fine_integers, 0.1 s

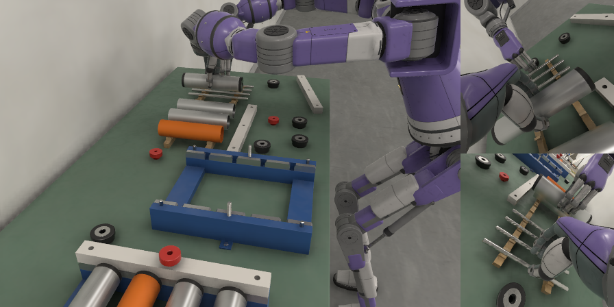R 600 -192 860, 0 0 -100, 0 100 0, 21, tips 15 29 125, 24 65 126, 6 65 125, -10 40 66. L 607 -3 904, 0 0 -100, 1 100 0, 42, tips 15 -17 125, 21 -74 125, 5 -74 126, -12 -74 121. Base. Camera 299 1169 1345, 18 -84 -51, -98 -21 1
60049,-19176,85987,9,31406,-69,2123,1474,2885,12453,2386,6518,12576,621,6499,12530,-992,3986,6591,60665,-314,90414,111,31410,-6,4172,1525,-1741,12451,2104,-7405,12469,466,-7421,12560,-1246,-7402,12130,0,0,0

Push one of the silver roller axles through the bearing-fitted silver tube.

60108,-19190,84368,13,31411,-71,2134,1473,2855,12475,2357,6473,12554,620,6517,12537,-994,3985,6601,60670,-337,90474,114,31406,-7,2662,1539,-4054,11947,2129,-6119,12210,480,-6730,12397,-1233,-7063,12062,0,20,0
